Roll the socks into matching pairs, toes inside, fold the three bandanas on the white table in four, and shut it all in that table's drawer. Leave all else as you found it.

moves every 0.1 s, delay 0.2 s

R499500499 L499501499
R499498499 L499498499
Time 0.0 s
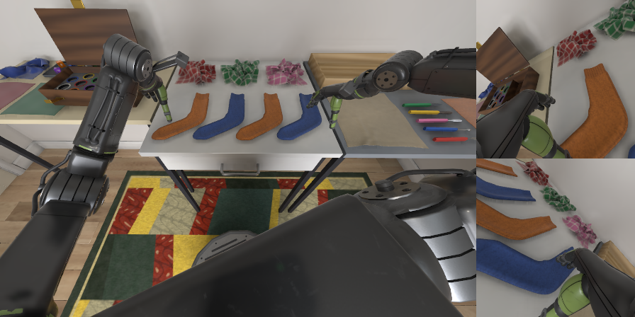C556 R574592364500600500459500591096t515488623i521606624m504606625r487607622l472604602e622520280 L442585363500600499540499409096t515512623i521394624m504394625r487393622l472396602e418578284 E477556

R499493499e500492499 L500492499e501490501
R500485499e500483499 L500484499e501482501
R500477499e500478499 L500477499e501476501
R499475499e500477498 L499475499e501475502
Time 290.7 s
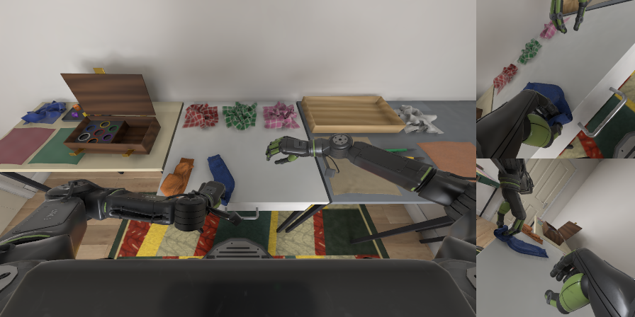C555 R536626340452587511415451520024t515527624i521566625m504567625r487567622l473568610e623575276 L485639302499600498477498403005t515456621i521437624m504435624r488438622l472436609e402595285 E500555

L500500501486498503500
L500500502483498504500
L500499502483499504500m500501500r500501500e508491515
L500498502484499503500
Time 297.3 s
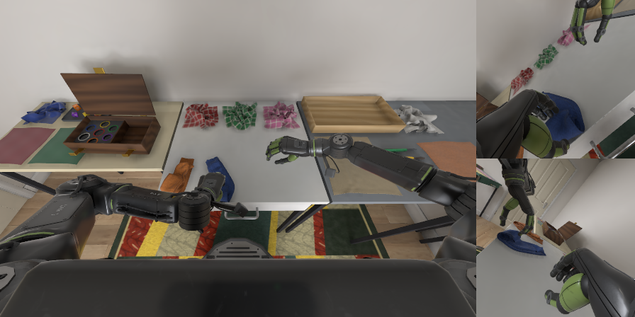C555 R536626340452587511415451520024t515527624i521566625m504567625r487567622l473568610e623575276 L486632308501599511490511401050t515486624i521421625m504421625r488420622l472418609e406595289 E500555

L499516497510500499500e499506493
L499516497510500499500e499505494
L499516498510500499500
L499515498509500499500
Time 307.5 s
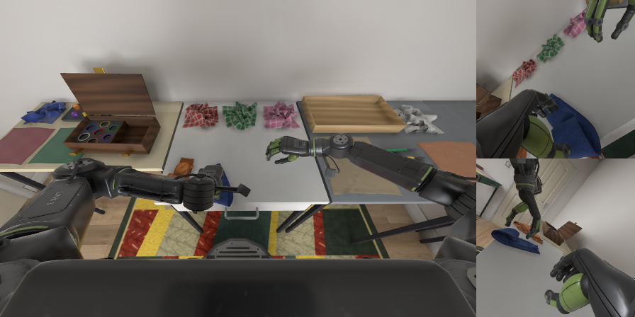C555 R536626340452587511415451520024t515527624i521566625m504567625r487567622l473568610e623575276 L485630314500600502500502400064t515493625i521414626m504413626r487413622l472410609e408587296 E500555

L503506487504501500500
L502508489505502500500
L501511491507502499500
L500514492509501499500
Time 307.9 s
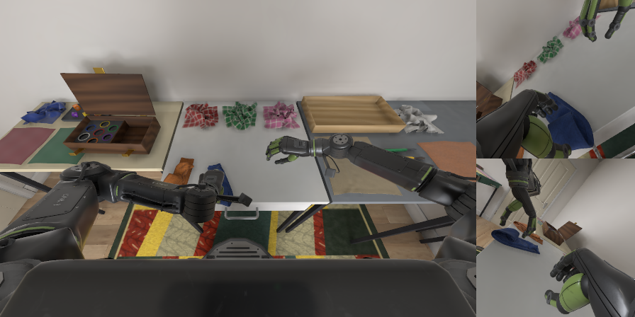C555 R536626340452587511415451520024t515527624i521566625m504567625r487567622l473568610e623575276 L486632310500600506499506400064t515493625i521413626m504413626r487413622l472410609e409589295 E500555

L499516494509501500500
L500516496508501500500e503506496
L500516497508500500500e503506497
L499515497508500499500e503506496
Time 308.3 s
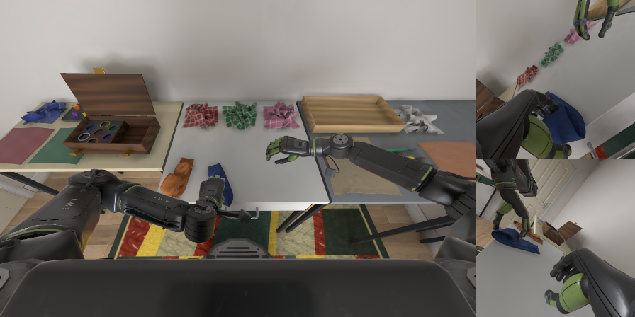C555 R536626340452587511415451520024t515527624i521566625m504567625r487567622l473568610e623575276 L486638308501598519497519402064t515493625i521413626m504413626r487413622l472410609e410593293 E500555

L499510498506500499500e501505497
hold
hold
hold
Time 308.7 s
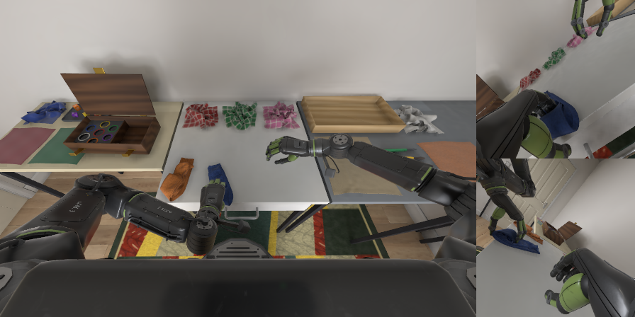C555 R536626340452587511415451520024t515527624i521566625m504567625r487567622l473568610e623575276 L486642308502596528497528404065t515493625i521413626m504413626r487413622l472410609e411596291 E500555

L499502500499500501500t500488500i500511500m500512500r500511500l500511500
L499502501
L500502501t500489500i500511500m500512500r500512500l500510499
Lt500490500i500512500m500513500r500513500l500510500
L500503498501500500500t500501500i500507500m500506500r500505500l500504500
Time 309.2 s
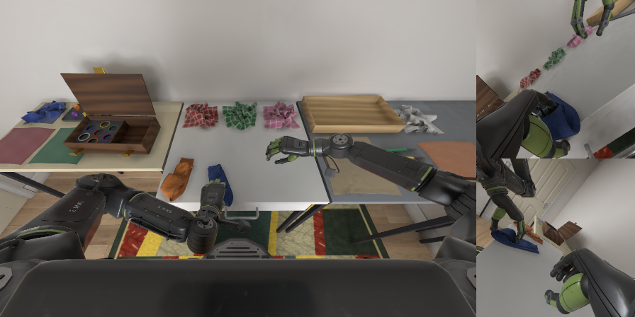C555 R536626340452587511415451520024t515527624i521566625m504567625r487567622l473568610e623575276 L486642308501596528497528404050t515485625i521420626m504420626r487421622l472420610e411596291 E500555

L501504497502501500500t501493499i500504499m501502499r500504499l500504500
L501505496502501500500t502483497i500508498m501504499r500503499l500504500
L502504495503501500500t502479496i500510498m501505499
L503503495503501500500
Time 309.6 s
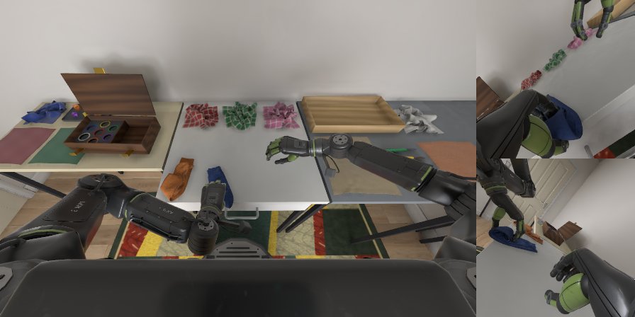C555 R536626341452587511415451520024t515527624i521566625m504567625r487567622l473568610e623575276 L487641308501595531497531405041t514483625i521427626m504427625r487430622l472427609e412597291 E500555

L503503495504501499500t502483496i500508498m500505499r500503500l500502500
L503504496505501499500t502485497i500507499m500504500r500503500l500503500
L502504497505501500500t503486497i500506499m500504500r500503500e502507494
L502503497505501500500i499506499r500503500l500503500e500508491
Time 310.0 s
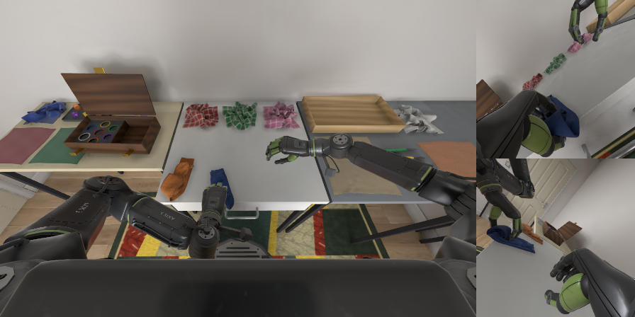C555 R536626341452587511415451520024t515527624i521566625m504567625r487567622l473568610e623575276 L488641306502593536495536407025t514473623i521434624m504432624r487433621l472431609e414599291 E500555

L502503497504501500500t503493499i500504500r500503500l500503500
L501502499499501500500t502498500i500501501m500501501r500503500
L500501501494500500500i500501500r500503500l500502500
L500500502489500501500t501498500i500502500m500502501r500503500l500502500
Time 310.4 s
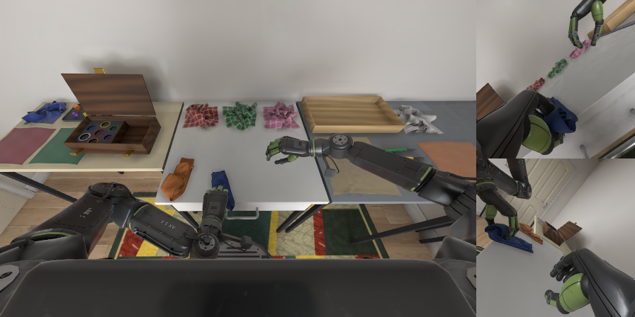C555 R536626341452587511415451520024t515527624i521566625m504567625r487567622l473568610e623575276 L489642305502590543494543410017t514468623i521437624m504435624r487436621l472435609e415602288 E500555

L500499502485500501500t501497499m500502500r500503500l500502500
L499499502483500501500i500502500
L499499502483500501500t500498500r500502500l501502500
L500499502483500501500t500501501i500501500
